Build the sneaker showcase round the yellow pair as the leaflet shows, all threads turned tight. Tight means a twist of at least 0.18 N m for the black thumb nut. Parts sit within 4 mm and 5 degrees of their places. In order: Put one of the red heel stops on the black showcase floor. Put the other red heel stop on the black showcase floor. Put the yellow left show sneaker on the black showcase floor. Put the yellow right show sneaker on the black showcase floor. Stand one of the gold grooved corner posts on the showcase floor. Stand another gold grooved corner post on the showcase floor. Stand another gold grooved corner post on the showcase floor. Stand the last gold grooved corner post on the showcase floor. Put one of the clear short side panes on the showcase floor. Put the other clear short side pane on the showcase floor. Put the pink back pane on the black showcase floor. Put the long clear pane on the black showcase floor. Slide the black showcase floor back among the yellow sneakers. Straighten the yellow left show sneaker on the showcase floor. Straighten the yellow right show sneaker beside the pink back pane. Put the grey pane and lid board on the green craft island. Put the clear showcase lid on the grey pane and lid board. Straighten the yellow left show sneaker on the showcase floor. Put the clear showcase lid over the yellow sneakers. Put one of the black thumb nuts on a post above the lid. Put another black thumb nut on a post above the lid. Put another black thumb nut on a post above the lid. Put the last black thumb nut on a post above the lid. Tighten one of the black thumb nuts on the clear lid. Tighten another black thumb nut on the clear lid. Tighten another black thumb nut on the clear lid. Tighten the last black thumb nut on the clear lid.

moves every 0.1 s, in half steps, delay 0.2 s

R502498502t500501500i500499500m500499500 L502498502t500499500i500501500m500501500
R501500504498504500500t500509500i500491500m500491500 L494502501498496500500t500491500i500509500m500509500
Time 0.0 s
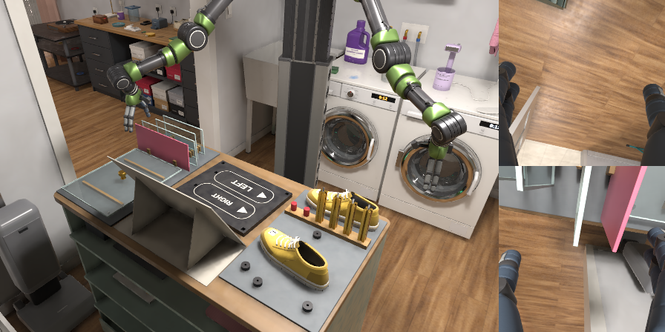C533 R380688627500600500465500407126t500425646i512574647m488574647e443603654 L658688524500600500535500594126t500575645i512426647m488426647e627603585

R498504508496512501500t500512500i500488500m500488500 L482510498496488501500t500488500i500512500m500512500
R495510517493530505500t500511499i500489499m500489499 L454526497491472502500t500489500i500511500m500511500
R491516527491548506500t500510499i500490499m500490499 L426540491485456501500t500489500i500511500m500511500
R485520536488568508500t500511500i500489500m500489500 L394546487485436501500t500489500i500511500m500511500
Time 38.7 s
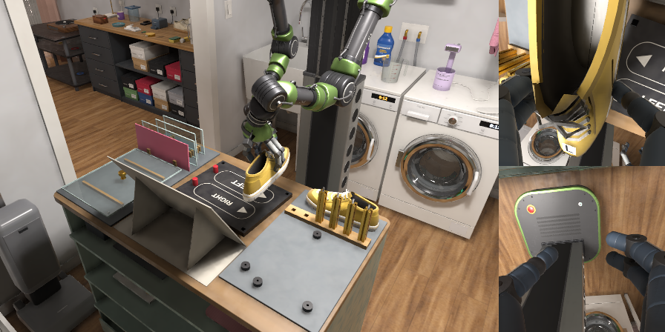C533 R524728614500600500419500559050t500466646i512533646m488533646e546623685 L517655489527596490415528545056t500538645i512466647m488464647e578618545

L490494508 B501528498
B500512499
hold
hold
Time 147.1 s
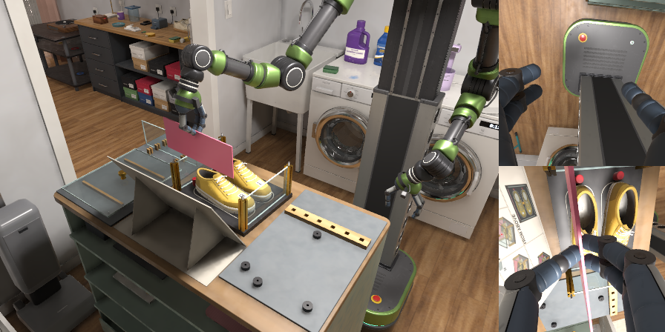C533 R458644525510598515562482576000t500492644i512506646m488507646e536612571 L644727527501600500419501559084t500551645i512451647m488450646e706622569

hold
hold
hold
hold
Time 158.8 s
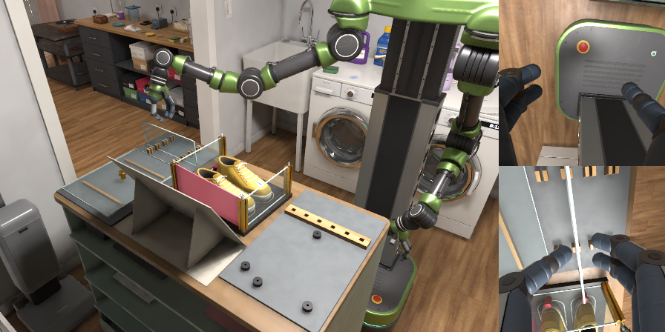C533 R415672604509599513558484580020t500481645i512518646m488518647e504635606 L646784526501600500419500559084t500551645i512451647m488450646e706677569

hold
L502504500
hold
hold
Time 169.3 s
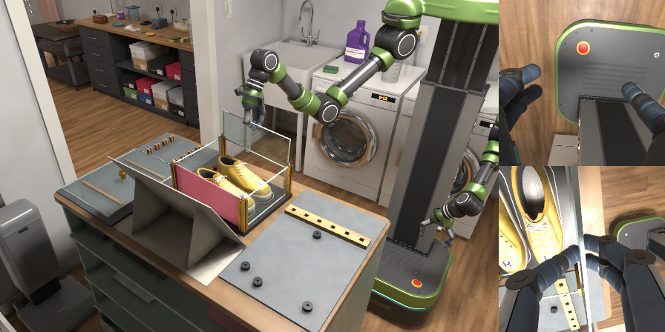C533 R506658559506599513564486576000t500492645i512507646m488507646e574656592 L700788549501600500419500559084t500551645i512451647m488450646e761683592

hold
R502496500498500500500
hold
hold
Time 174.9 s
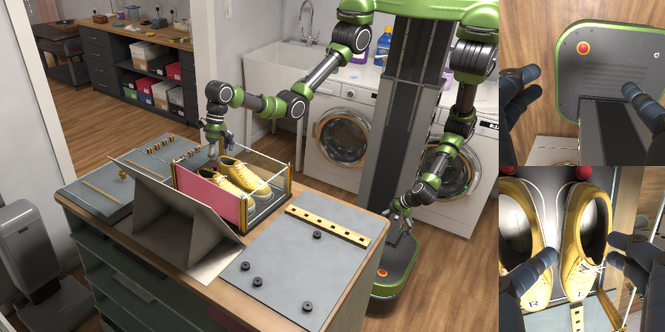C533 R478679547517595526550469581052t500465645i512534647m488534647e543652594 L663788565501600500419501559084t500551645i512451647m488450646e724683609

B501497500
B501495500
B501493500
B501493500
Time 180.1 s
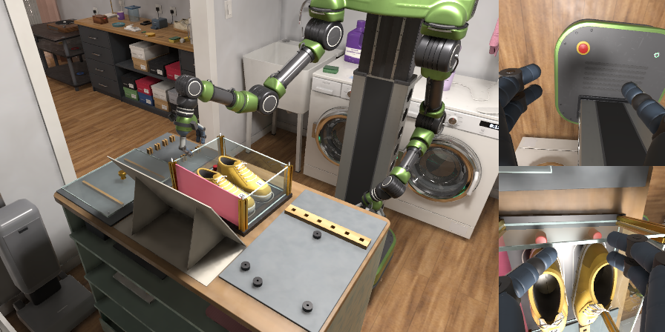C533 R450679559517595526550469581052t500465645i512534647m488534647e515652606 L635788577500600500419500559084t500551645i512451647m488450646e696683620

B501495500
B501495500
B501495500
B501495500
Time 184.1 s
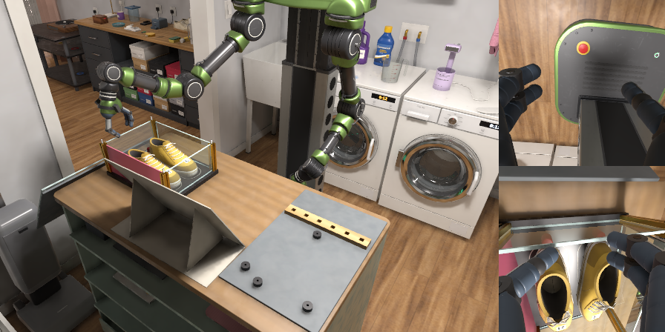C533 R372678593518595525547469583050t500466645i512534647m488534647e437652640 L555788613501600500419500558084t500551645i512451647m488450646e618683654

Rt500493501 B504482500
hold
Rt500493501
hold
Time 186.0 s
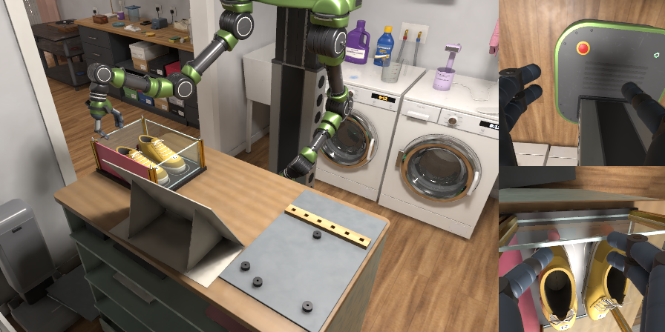C533 R364681591515596523547472584056t500460646i512534647m488534647e426653644 L545788617501600500419500559084t500551645i512451647m488450646e606683659

R568556363482484509500
R564552364480484510500
R560554373480484510500
R550564383484486507500t500485502
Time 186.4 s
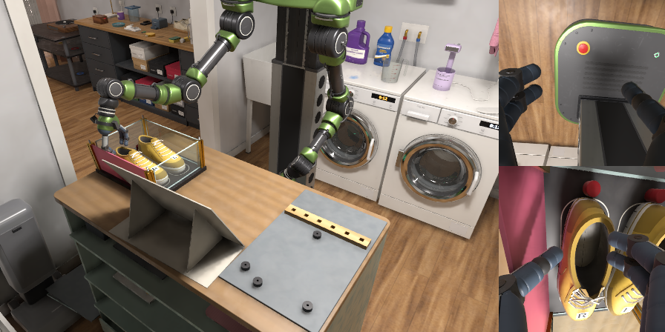C533 R374688569507599514540484590042t500475645i512534647m488534647e434654637 L546788617500600500419500559084t500551645i512451647m488450646e606683660

R531574414494490501500t500480502
R517588446t500474502
R495512487502500498500t500476503i500494500m500492501 B500500500
Rt500474503m500491502
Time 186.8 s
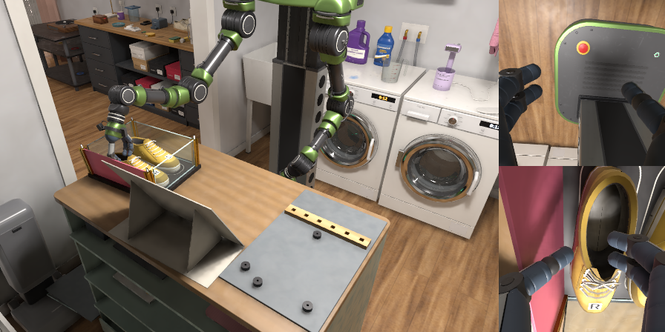C533 R380690556499600500535501594035t500483643i512534647m488535645e439656634 L546787618500600499419500559084t500551645i512451647m488450646e606683659

Rt500476502m500493502
R492506488t500476502m500494501
Rt500478501
R497504493 L502500502
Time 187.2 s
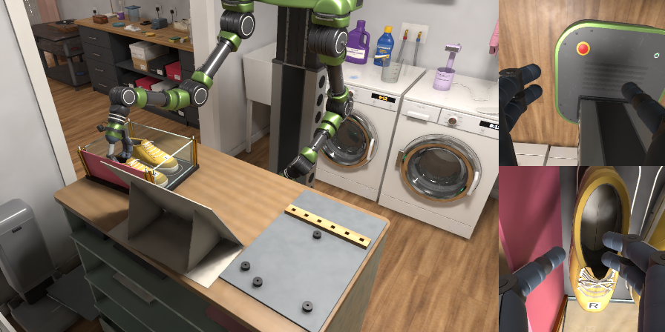C533 R380691555499600498535502594038t500474645i512529647m488528646e441659635 L546788617500600500419500559084t500551645i512451647m488450646e606683659

R497502493t500483500m500500501
R497502495t500485500m500502501
R497502495t500487500m500504501
R496500497t500490500m500505501
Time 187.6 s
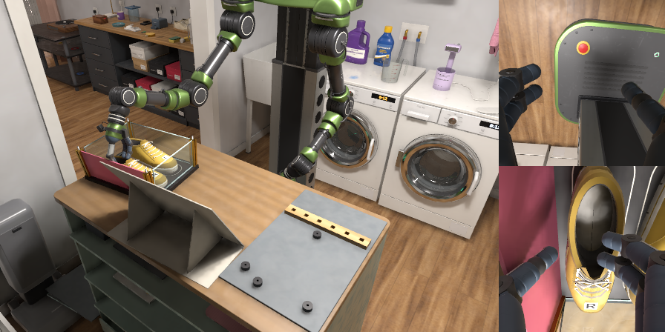C533 R380691556499600500535501594044t500465646i512529647m488523647e441659635 L546788617500600500419500559084t500551645i512451647m488450646e606683660

R498500500t500491499m500506500
Rt500493499m500506500
R498488500t500495500m500506500
R496474497t500496500
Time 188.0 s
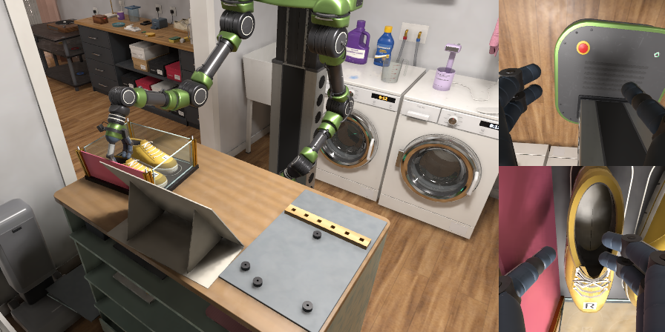C533 R381691556499600500535500594047t500463646i512529647m488526647e441659636 L546788617500600500419500559084t500551645i512451647m488450646e606683660

R496450497t500498500
R498432500t500499500m500499500
R500418502t500501500m500498500
R501416504t500506500
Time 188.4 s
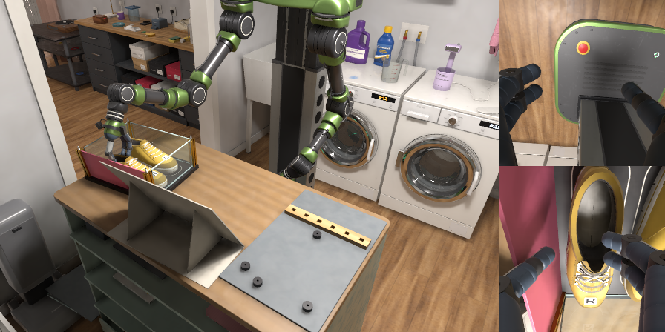C533 R380686556500600501535499594050t500462646i512529647m488530647e440657635 L545788617501600500419500559084t500551645i512451647m488450646e606683660

R501414506t500507500
R500418508t500506500
R489424522504502501500
R479434545505506503500
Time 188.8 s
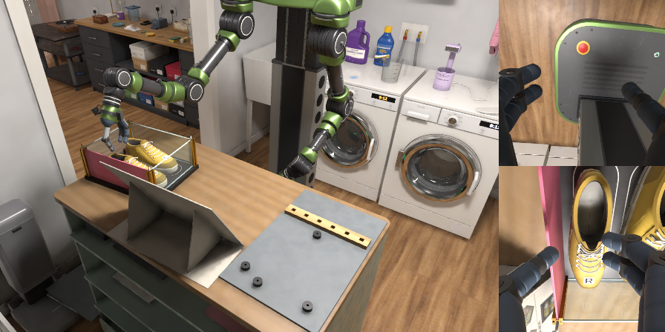C533 R380672556500600502535499594044t500468646i512529647m488529647e438652632 L546788617500600500419500559084t500551645i512451647m488450646e607682660

R460454580509510506500
R445472611511512508500
R435486632512514511500
R429492641514514511500
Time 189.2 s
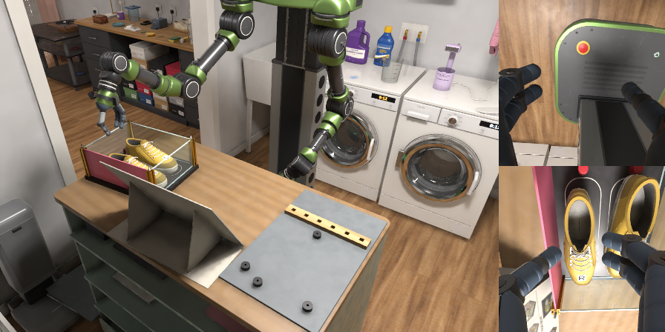C533 R375661565497600505539496592042t500470646i512529647m488529647e434649632 L546788617500600500419500559084t500551645i512451647m488450646e607682660

R429494641516514511500
R429494641516514509500
R429492639516514509500
R429492639516514509500
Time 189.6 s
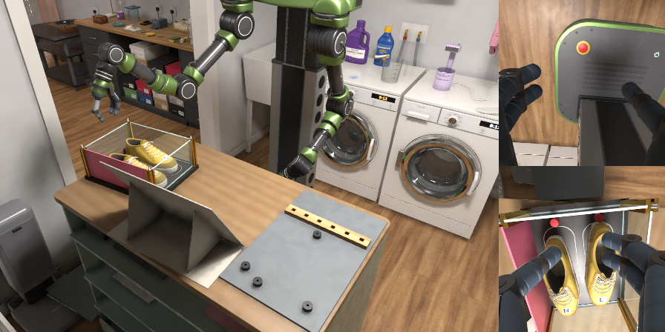C533 R362660590492599514547492588042t500470646i512529647m488529647e430654641 L545788617500600500419500559084t500551645i512451647m488450646e607682660

R435492632515514509500
R442494619515512509500
R455494591511510506500
R469496563509506504500
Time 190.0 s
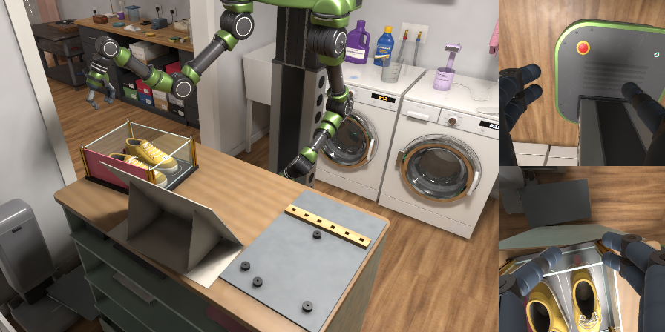C533 R350659614488596524555487582042t500470646i512529647m488529647e424656651 L545788617500600500419500559084t500551645i512451647m488450646e606682660

R485496534
hold
hold
hold
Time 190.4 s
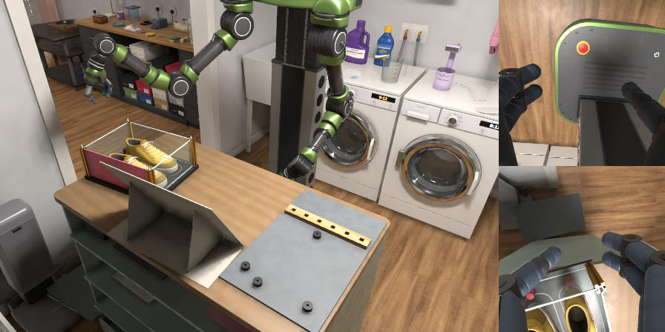C533 R344659625487595529558484580042t500470646i512529647m488529647e422656656 L545788617501600500419500559084t500551645i512451647m488450646e606683660

R502506492498498500500t500494500i500506500m500506500
R501518484495498497500t500486500i500515500m500515500
R502542468491496494500t500479500i500522500m500522500
R504562452486492489500t500475500i500526500m500526500
R503586433482490486500t500476500i500526500m500527500
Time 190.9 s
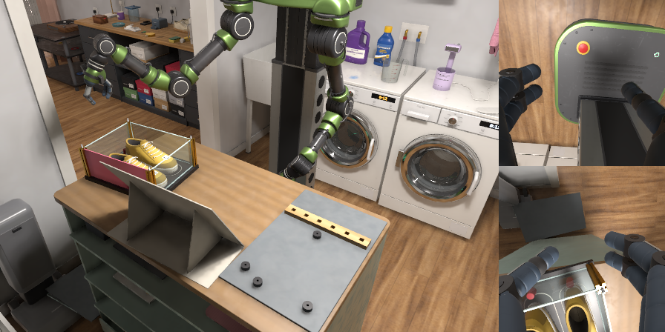C533 R344660624487595528558484580053t500464646i512534647m488534647e422656656 L545788617500600500419500559084t500551645i512451647m488450646e606683660

R502600421479488484500t500477500i500523500m500521500
R501608414477486481500t500485499i500515499m500513499
R501610413478484479500t500492499m500507499
R501608413476484479500t500497499
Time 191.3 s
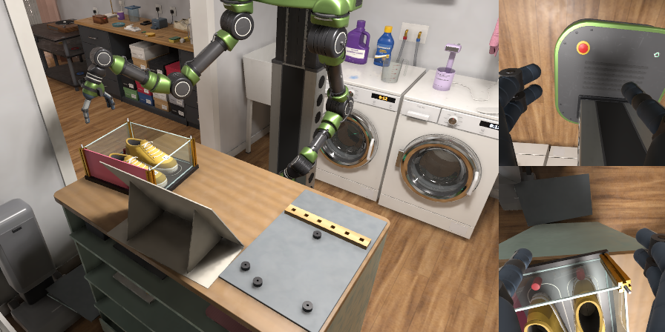C533 R344674613494598518552488584116t500433647i512567647m488567648e423657655 L545788617500600500419500559084t500551645i512451647m488450646e606683660

R501604414474486476500i500501500
R502596431476488479500m500501500
R502588451481492482500
R500584478
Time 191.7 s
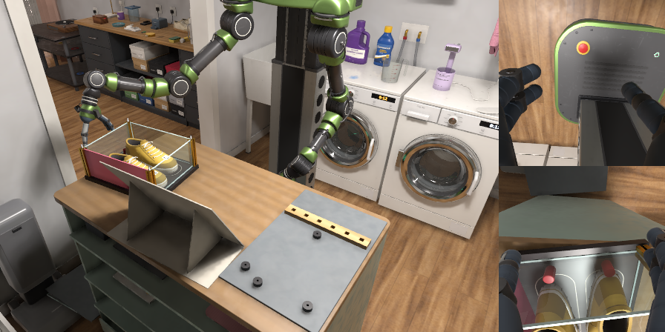C533 R344694597507600505542493590126t500425646i512574647m488574647e421653653 L545788617500600500419500559084t500551645i512451647m488450646e607682660

R501576496
R501562504
R503544505
R504524503
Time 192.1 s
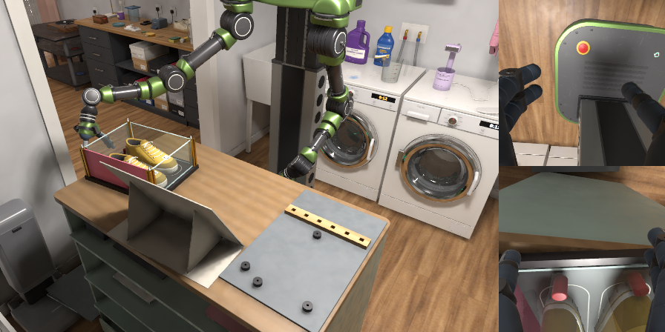C533 R344709591515599497539497592126t500425646i512574647m488574647e417647651 L545788617501600500419500559084t500551645i512451647m488450646e607682660

R504510503500500502500
hold
hold
R502496500
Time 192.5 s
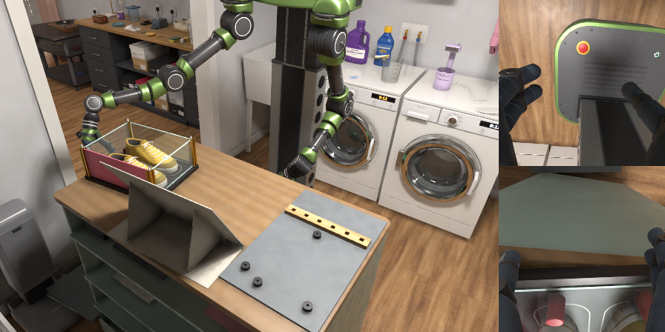C533 R344716591515599497539497592126t500425646i512574647m488574647e417647652 L545788617501600500419500559084t500551645i512451647m488450646e607682660

hold
R506490499498500502500
R513486498495500503500
R519488498
R524492494
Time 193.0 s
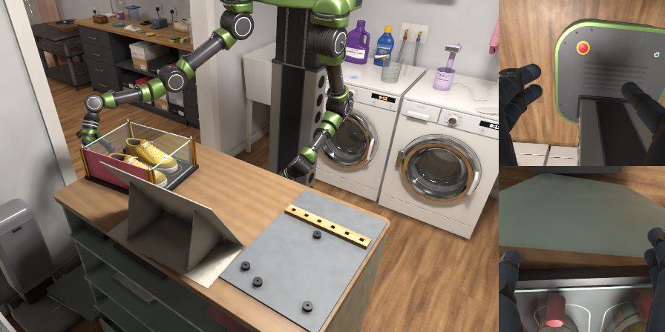C533 R344715591514599496539498592126t500425646i512574647m488574647e418648652 L545788617501600500419500559084t500551645i512451647m488450646e607682660

R526496493
R528498491
R536498491500502500500
R545498489
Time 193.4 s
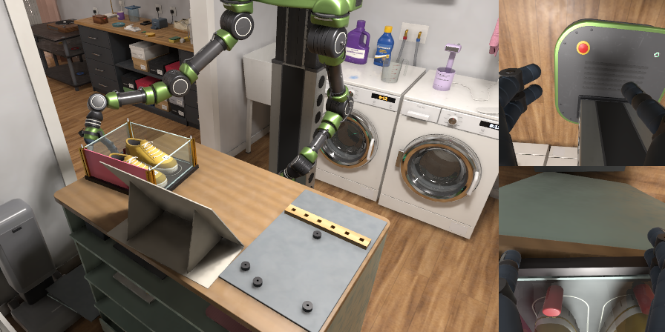C533 R347714590513599495539500592126t500425646i512574647m488574647e422654653 L545788617501600500419500559084t500551645i512451647m488450646e607682660

R560498484
R574498478
R578498477t500502501
R574498478500500498500
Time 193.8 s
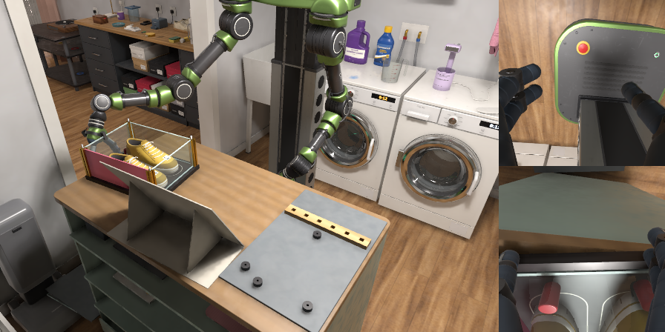C533 R351714590512599495540500592126t500424645i512574647m488573647e426660654 L545788617501600500419501559084t500551645i512451647m488450646e606682660

R569500479498502498500
R567500481t500502501
R567498481
R569498479500500498500
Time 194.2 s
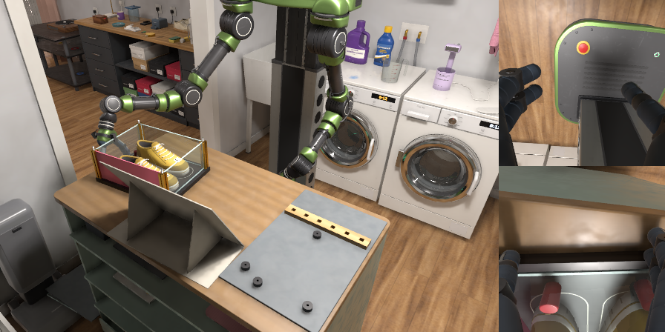C533 R362714586512599495541500591126t500424645i512574647m488574647e434667654 L545788617501600500419500559084t500551645i512451647m488450646e606682660

R572498478
R571498480500500498500
R569500479498500498500t500502501
R569500481
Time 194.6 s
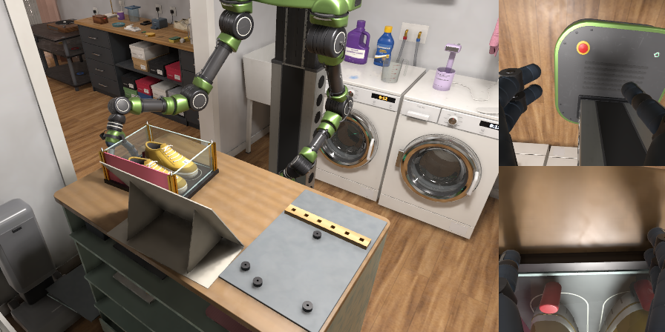C533 R370714584512599495542500591126t500424645i512574647m488574647e440672655 L545788617501600500419501559084t500551645i512451647m488450646e606682660

R569500481498500498500
R569498479
R569498479500500498500
R569500479500500498500
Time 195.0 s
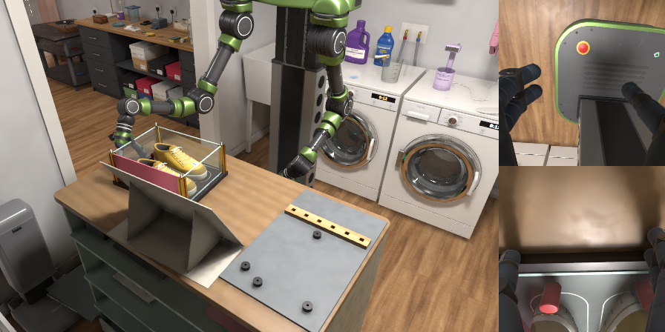C533 R381714581512599494543500590126t500424646i512574647m488574647e447676655 L545788617501600500419501559084t500551645i512451647m488450646e606682660

R563500482
R554500484498500498500t500503500m500500499
R539498489
R526498491
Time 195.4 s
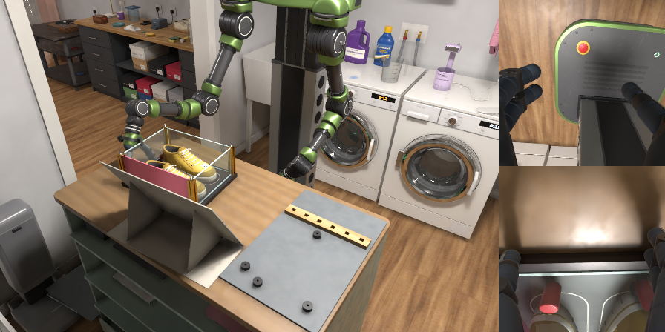C533 R391714578512599494544500590126t500424646i512574647m488574647e452679656 L545788617501600500419500559084t500551645i512451647m488450646e606682660

hold
Rm500500501
hold
Rt500502502
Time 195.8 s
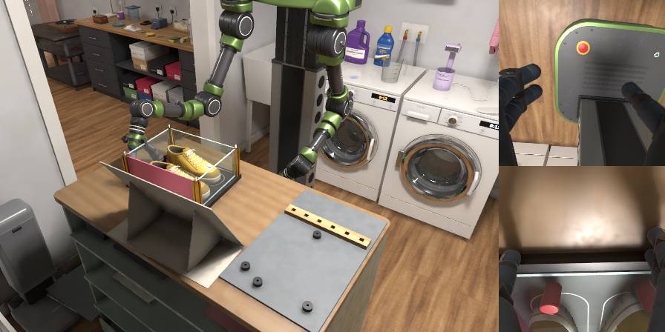C533 R394714577512599494544500590126t500425645i512574647m488574646e454680656 L545788617501600500419500559084t500551645i512451647m488450646e606683660

hold
R509498498
hold
hold
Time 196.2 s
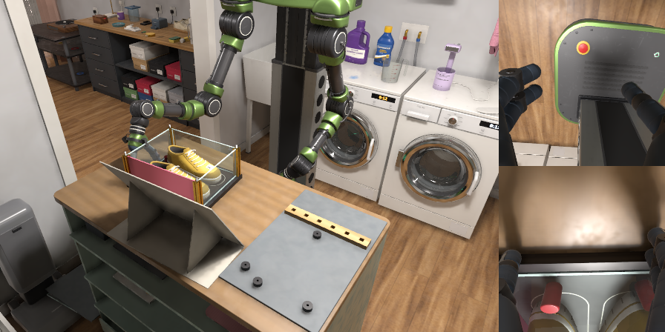C533 R395714577512599494544500590126t500425646i512574647m488575646e454680656 L545788617501600500419500559084t500551645i512451647m488450646e607682660

Rm500499501
Rt500501500
Rm500498500 B500501500
Rm500498500 B500502499
B499504499
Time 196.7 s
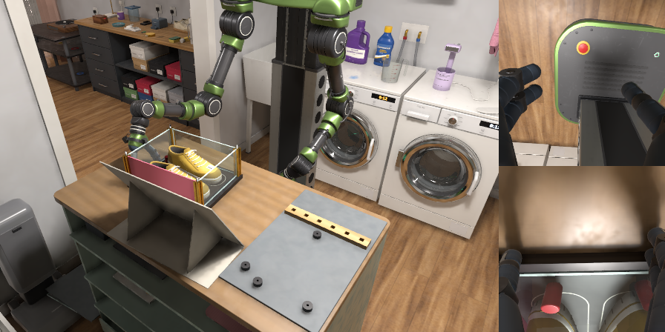C533 R395714577512599494544500590126t500426646i512574647m488575647e454680656 L545788617501600500419500559084t500551645i512451647m488450646e607683660

B499506499
B499507499
B498508499
Rt500501501 B498509499
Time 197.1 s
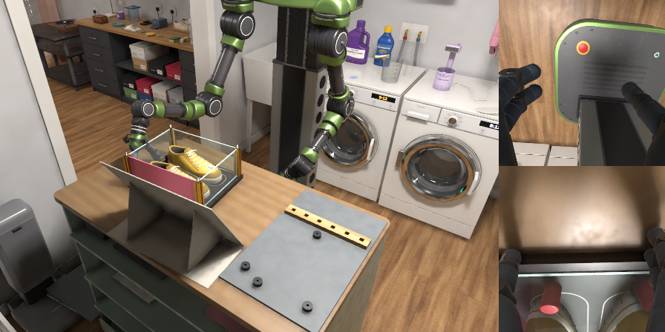C533 R396714577512599494544500590126t500425645i512574647m488574646e455680656 L547788616501600500419501559084t500551645i512451647m488450646e608683659

B498510499
B498510499
B498510499
B498510499
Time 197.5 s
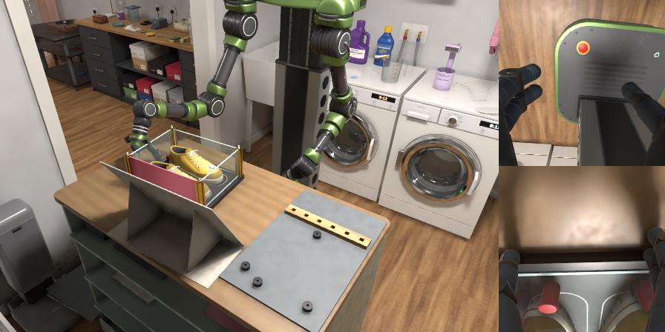C533 R397714576512599494544500590126t500424645i512574647m488573647e458680655 L550788615501600500420501559084t500551645i512451647m488450646e611682657

Rt500503501 B498510499
B498509499
Rm500501500 B499508499
Rt500502500 B499507498
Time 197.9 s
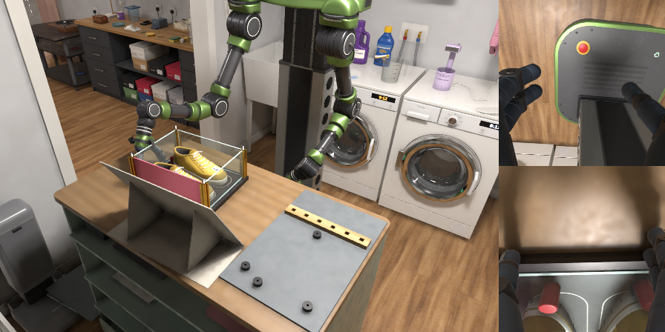C533 R402714575512599494545500589126t500424646i512574647m488573647e463680653 L554788613501600500420500560084t500551645i512451647m488450646e615682655

B499506498
B499504499
B499503500
Rt500502501
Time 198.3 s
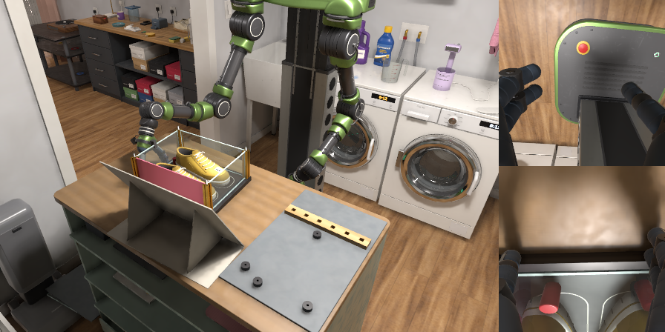C533 R404714574512599494545500589126t500425645i512574647m488574647e465680652 L556788612501600500420500560084t500551645i512451647m488450646e618682653

hold
B500501500
B500503499
Rm500499500 B499504499
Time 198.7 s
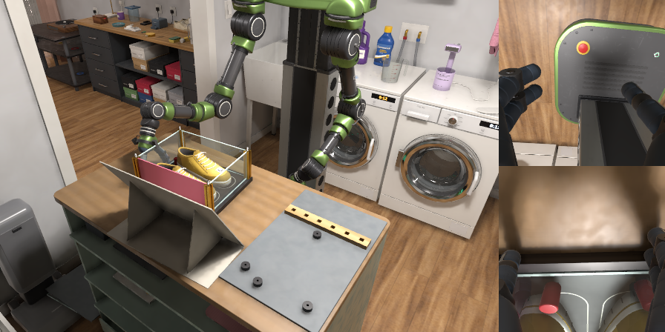C533 R405714573512599494545500589126t500425645i512574647m488574647e466680652 L557788611501600500420500560084t500551645i512451647m488450646e619682653

Rt500501501 B499505499
B499506499
B499507499
B498508499
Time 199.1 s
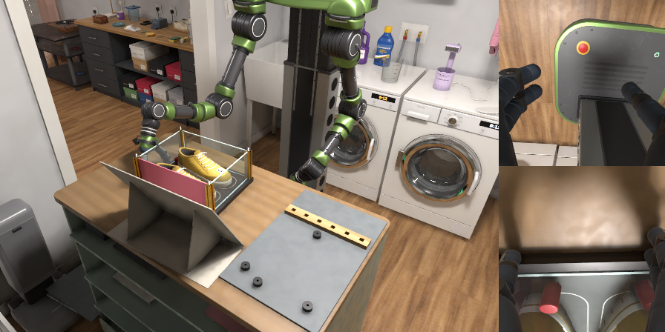C533 R406714573512599494545500589126t500425645i512574647m488574647e468680651 L558788611501600500420500560084t500551645i512451647m488450646e620683652

B498509499
B498510499
B498510499
Rm500501500 B498511499
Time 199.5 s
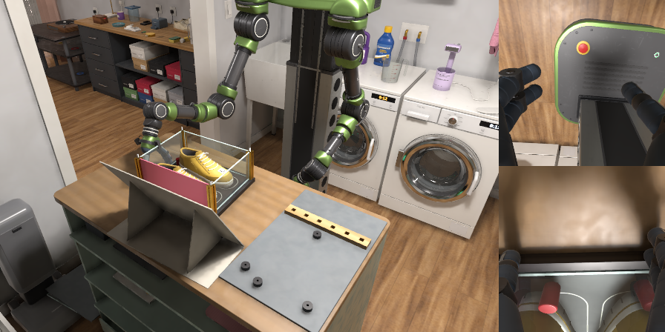C533 R408714573511599494546500589126t500424645i512574647m488573647e470680650 L561788609501600500420501561084t500551645i512451647m488450646e623682650

Rt500503501 B498511499
B498511498
B498510498
B498509498
